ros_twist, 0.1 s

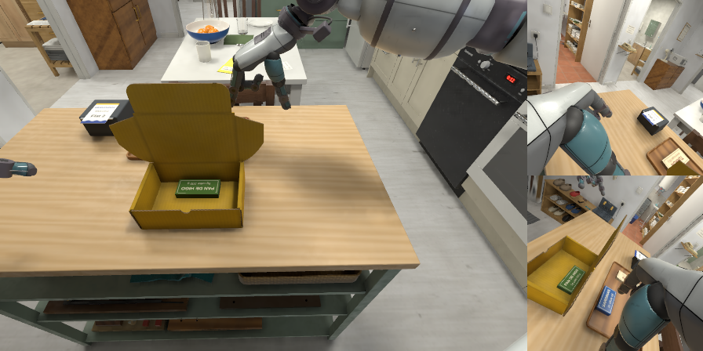R 719 -242 202, 5 -1 -100, 46 89 1, 80, tips 22 -12 152, 21 123 155, 9 54 92. L 664 242 243, 54 -56 -62, -70 -71 4, 83, tips 21 14 152, 22 -125 154, 8 -54 93. Base. Camera 218 -33 515, 63 -28 -72, -41 -91 0

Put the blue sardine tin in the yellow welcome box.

right_twist: {linear: {x: 0.116, y: 0.152, z: -0.127}, angular: {x: -0.01, y: 0.03, z: 0.02}}
right_gripper: {position: 0.081}
right_thumb: {thumb_x: 0.000, thumb_y: 0.000, thumb_z: 0.000}
right_index: {index_x: 0.000, index_y: 0.000, index_z: 0.000}
right_middle: {middle_x: 0.000, middle_y: 0.000, middle_z: 0.000}
left_twist: {linear: {x: 0.000, y: 0.000, z: 0.000}, angular: {x: 0.00, y: 0.00, z: 0.00}}
left_gripper: {position: 0.083}
left_thumb: {thumb_x: 0.000, thumb_y: 0.000, thumb_z: 0.000}
left_index: {index_x: 0.000, index_y: 0.000, index_z: 0.000}
left_middle: {middle_x: 0.000, middle_y: 0.000, middle_z: 0.000}
cmd_vel: {linear: {x: 0.000, y: 0.000}, angular: {z: 0.00}}
